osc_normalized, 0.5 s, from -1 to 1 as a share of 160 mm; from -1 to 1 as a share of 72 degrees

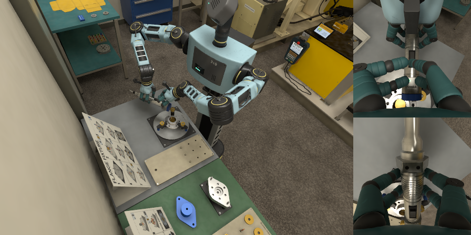R 322 -246 113, 0 -1 -100, -95 -32 0, 31, tips 19 -23 130, 19 24 131, -19 24 131, -19 -23 130. L 294 -166 159, 23 -68 -69, -95 -32 0, 0, tips 1 0 132, 19 -13 105, -19 -12 105, -19 12 105. Base. Camera 845 428 1079, -45 -38 -81, -69 72 5

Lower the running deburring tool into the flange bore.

[0.000, -0.002, -0.001, 0.000, 0.000, 0.000, 0.71, 0.000, 0.000, 0.000, 0.000, 0.000, 0.000, 0.000, 0.000, 0.000, 0.000, 0.000, 0.000, 0.046, 0.162, 0.027, 0.000, 0.000, 0.000, 1.00, 0.000, 0.000, 0.000, 0.000, 0.000, 0.000, 0.000, 0.000, 0.000, 0.000, 0.000, 0.000, 0.000, 0.000, 0.000]
